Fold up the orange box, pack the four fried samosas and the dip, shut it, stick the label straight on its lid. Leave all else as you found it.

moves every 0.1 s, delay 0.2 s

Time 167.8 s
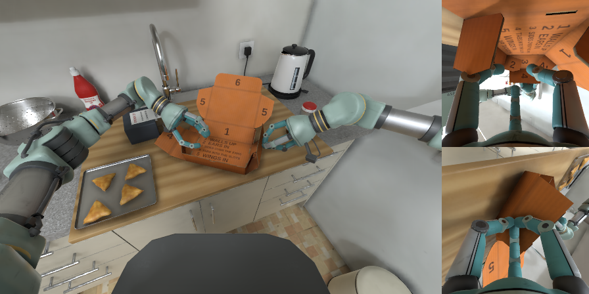C547 R533604351426566513435425512002t500489644i508502643m492502643e623555290 L482604359579551464512544589044t500530647i526485647m474485647e406573315 E500547

Rt500518490i479488484m521489485
Rt500523485i473485476m527485477
Rt500517489i478488482m521488482
Rt500510494i485492489m514492490
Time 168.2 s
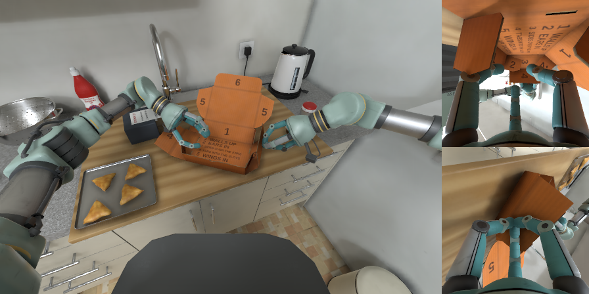C547 R533604351426566513435425512000t500491643i506501642m495502642e623555290 L482604359579551464512544589045t500530647i527485647m474485647e406573315 E500547

Rt500504498i493496496m506497496
Rt500498501i501501501m498501501
Rt500495502i505503503m494503503
hold
Rt500501500i499500499m500501500
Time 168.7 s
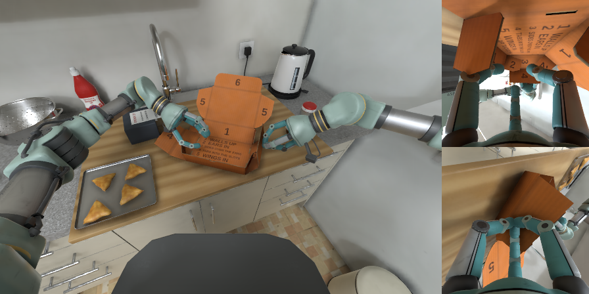C547 R533604351426566513435425512000t500490643i507501642m494502642e623555290 L482604359578551464512544589045t500530647i527485647m474485647e406573315 E500547

Rt500512493i485492489m514492490
Rt500522486i474486478m525486479 Li499500500
Rt500520487i476487479m524487479
Rt500513493i484492488m516491488
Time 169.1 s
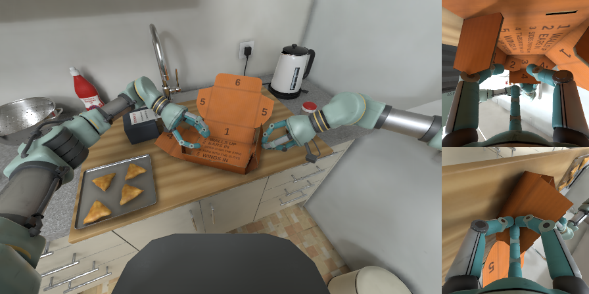C547 R533604351426566513435425512000t500490643i507502642m493503642e623555290 L482604359578551464512544589045t500530647i527485647m474485647e406573315 E500547

Rt500506497i491496495m508495495
Rt500499500i498500500m501499500
Rt500494502i505504503m494503503
Li501500500
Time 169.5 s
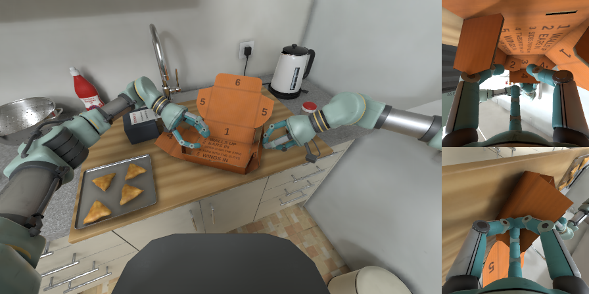C547 R533604351426566513435425512000t500491643i506501641m495501641e623555290 L482604359579551464512544589044t500530647i526485647m474485647e406573315 E500547

hold
Rt500510496i489494493m510494494
Rt500520489i477487482m523488483
Rt500523486i473485478m527486478
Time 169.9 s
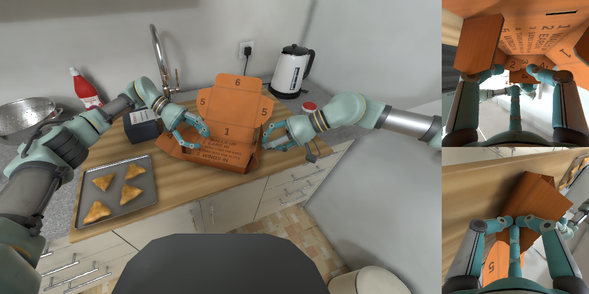C547 R533604351426566513435425512007t500486645i510504644m490504643e623555290 L482604359579551464512544589044t500530647i526485647m474485647e406573315 E500547

Rt500516490i480489484m520490484
Rt500509494i488493491m513493491
Rt500503498i495497497m505498497
Rt500496501i503501502m497502502
Rt500495502i506503503m494503503
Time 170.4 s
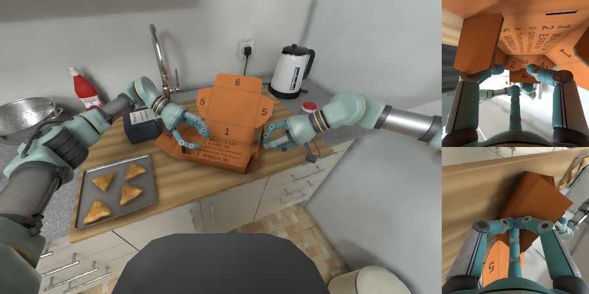C547 R533604351426566513435425512000t500491643i505501641m494501641e623555290 L482604359579551464512544589045t500530647i526484647m474485647e406573315 E500547

Rm495503503
Rt500503499i496498498m504499498
Rt500515492i482491488m517491488
Rt500523485i472485477m527485477 Li500501500
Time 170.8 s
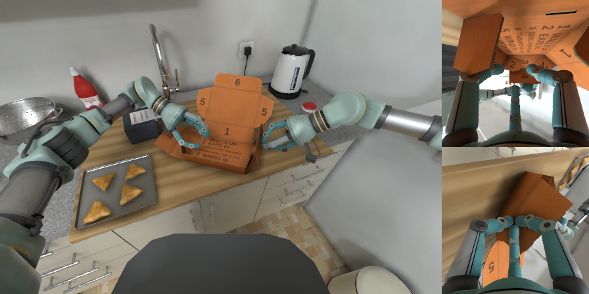C547 R533604351426566513435425512007t500487645i510504644m490503644e623555290 L482604359579551464512544589045t500530647i527484647m474485647e406573315 E500547

Rt500519487i476487479m523487480
Rt500512492i484491487m516491488
Rt500506497i491495494m509496495
Rt500499500i499499500m501500500
Rt500495502i506503503m494503503
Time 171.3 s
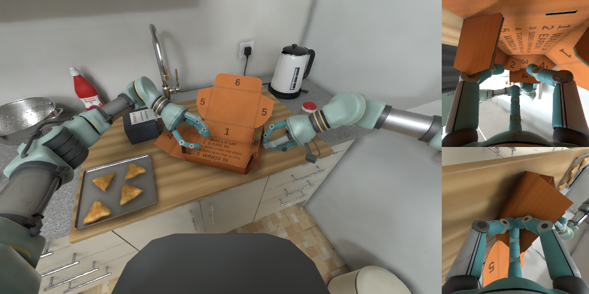C547 R533604351426566513435425512000t500492642i505501641m494501641e623555290 L482604359579551464512544589044t500530647i526485647m474485647e406573315 E500547

hold
hold
Rt500508497i490495494m509495495
Rt500519490i477488483m522489484
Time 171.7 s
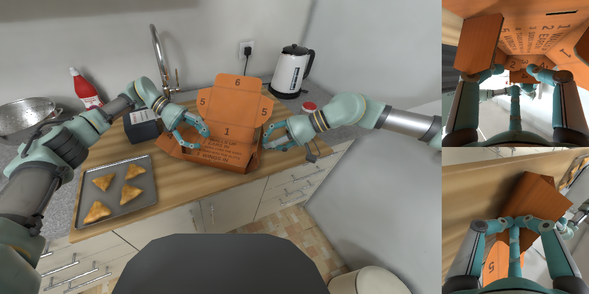C547 R533604351426566513435425512005t500487644i509503644m491503643e623555290 L482604359579551464512544589044t500530647i526485647m474485647e406573315 E500547

Rt500522486i473486477m527486478
Rt500517489i479489483m521489483
Rt500510494i487493491m513493491
Rt500503498i494497497m506497497
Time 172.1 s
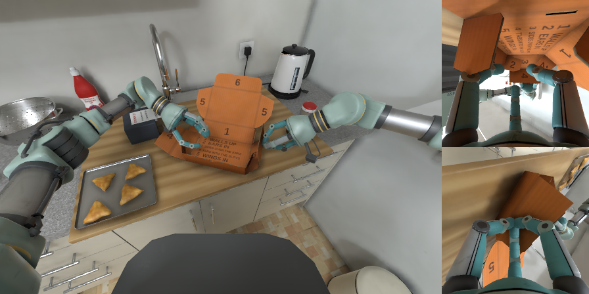C547 R533604351426566513435425512000t500492643i505501641m495501641e623555290 L482604359579551464512544589044t500530647i526485647m474485647e406573315 E500547

Rt500497501i502501501m498501501
Rt500495502i505503503m495503503
Li500500499
Rt500503498i496498498m503499498
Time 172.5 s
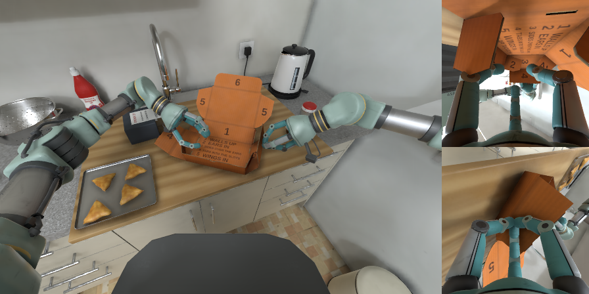C547 R533604351426566513435425512001t500489644i507502642m493501642e623555290 L482604359579551464512544589044t500530647i526485647m474485647e406573315 E500547

Rt500514492i483491487m517491488
Rt500523485i473485476m527486477 Li501499500
Rt500519488i477488480m523488481
Rt500512494i484492489m515492489 Li501499501
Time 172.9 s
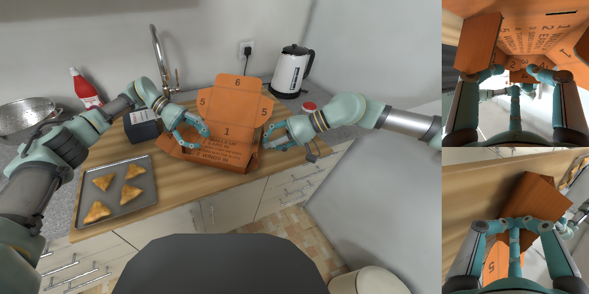C547 R533604351426566513435425512000t500491642i506501641m494501641e623555290 L482604359579551464512544589044t500530647i526485646m474485647e406573315 E500547

Rt500505497i492495495m508496495
Rt500499500i500499500m501500500 Li500500501
Rt500494502i505503503m494503503
Rt500495502
Li500501500
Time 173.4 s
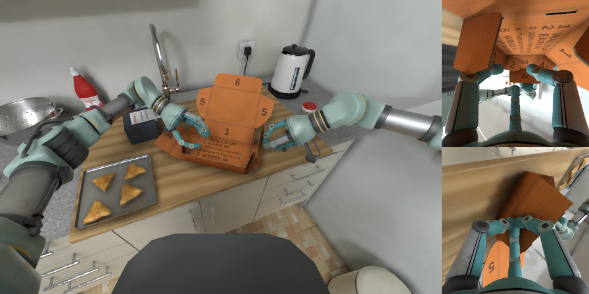C547 R533604351426566513435425512000t500491643i506501642m494501642e623555290 L482604359578551464512544589045t500530647i527484647m474485647e406573315 E500547

Rt500509496i489494493m511494494 Li500501500
Rt500520489i477487482m523488483
Rt500523486i473485477m527486478
Rt500516490i480489484m520489484
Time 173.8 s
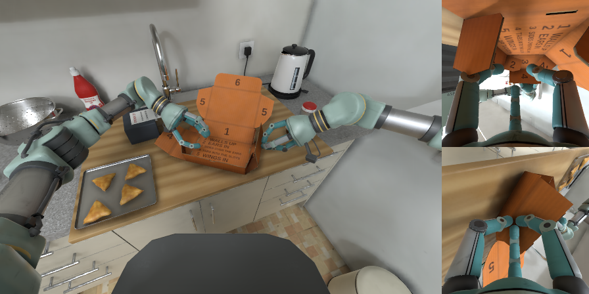C547 R533604351426566513435425512005t500487644i509503644m491503643e623555290 L482604359579551464512544589045t500530647i527484647m474485647e406573315 E500547

Rt500509495i487493491m513493491
Rt500503498i495497497m505497497 Li499501500
Rt500497502i503501502m497502502
Rt500495502i505503503m495503503
Rm495503502
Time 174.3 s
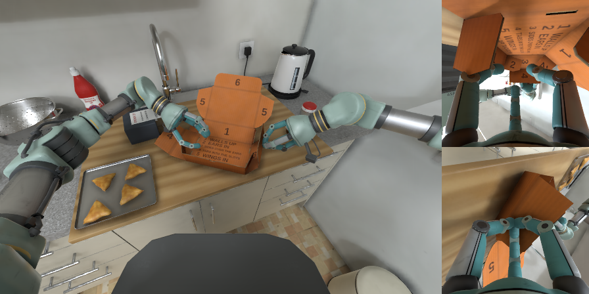C547 R533604351426566513435425512000t500491643i506501642m494501642e623555290 L482604359579551464512544589045t500530647i527485647m474485647e406573315 E500547

Rt500503498i496498498m504498498
Rt500515492i482490487m517491488 Li501500499
Rt500523485i473485476m527485477
Rt500519487i476487479m524487479
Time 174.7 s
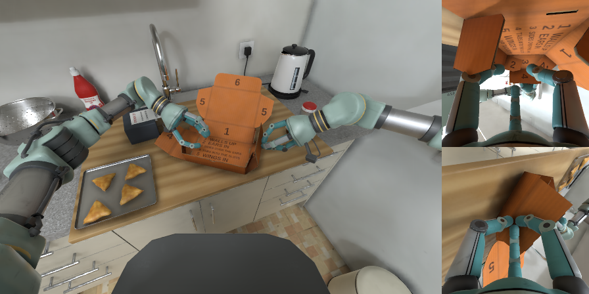C547 R533604351426566513435425512006t500487644i509503644m491503644e623555290 L482604359579551464512544589044t500530647i526485647m474485647e406573315 E500547

Rt500512492i484491487m516491487 Li501500500
Rt500506497i491495494m509495494
Rt500499500i499499499m501500499
Rt500494502i506503503m494503503
